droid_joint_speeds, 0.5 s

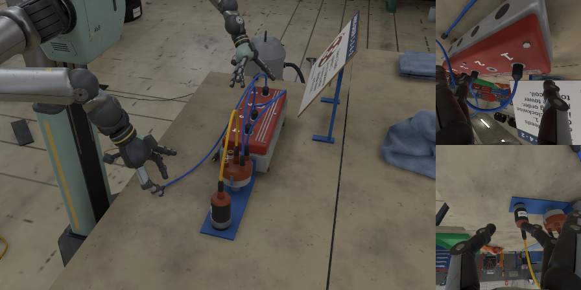R joints 112 92 -119 121 -57 -12 13, 490 -425 1003, 47 10 -88, -21 98 0, 45, tips 0 -32 145, 23 100 131, 0 31 147, -23 100 131. L joints 84 71 -106 111 -24 -4 -2, 590 241 977, 53 -49 -69, 61 79 -9, 126, tips 0 75 146, 23 -102 129, 0 -74 147, -23 -102 129. Torso joints 798. Base. Camera 865 -1123 1682, -25 77 -59, 95 30 -1

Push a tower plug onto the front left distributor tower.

[0.00, 0.00, 0.00, 0.00, 0.00, 0.00, 0.00, 0.64, 0.000, 0.000, 0.000, 0.000, 0.000, 0.000, 0.000, 0.000, 0.000, 0.000, 0.000, 0.000, 0.03, -0.06, 0.07, 0.32, -0.28, -0.34, 0.62, 0.15, 0.000, -0.029, 0.000, 0.000, 0.000, 0.000, 0.000, 0.027, 0.001, 0.000, 0.000, 0.000, 0.000, 0.000, 0.000, 0.000]
